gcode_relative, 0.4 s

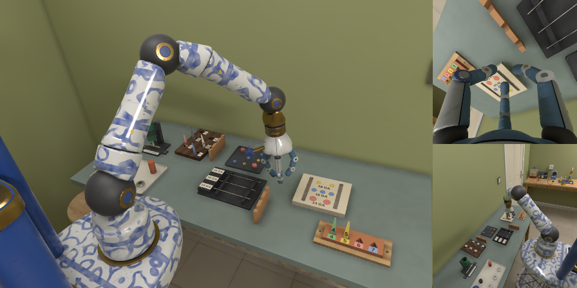R 471 -255 941, -4 -13 -99, 93 35 -9, 32, tips 0 -24 147, 21 12 146, -21 12 146. Base. Camera -256 -523 1589, 69 47 -56, 51 -86 -10

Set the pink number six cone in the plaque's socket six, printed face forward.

G91 G1 X27.0 Y92.4 Z0.2 A1.5 B-0.8 C7.8 S32.6
